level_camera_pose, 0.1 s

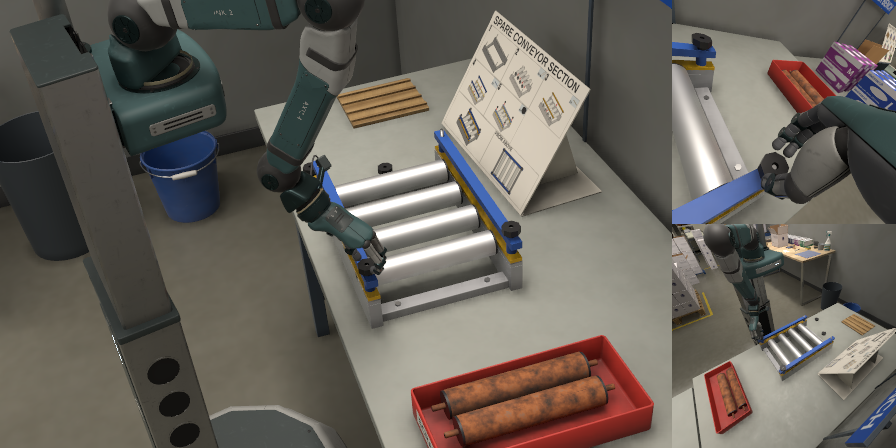R -73 1071 1296, 18 97 19, 75 -1 -67, 30, tips 14 23 124, 23 68 125, 5 69 124. Base. Camera 1220, -7 60 79, 99 12 0
R482768574518597519575499433030t500500500i500500500m500500500 B500500500

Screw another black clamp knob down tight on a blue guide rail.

R482763578516597520578499438036t500495499i500505500m500506500
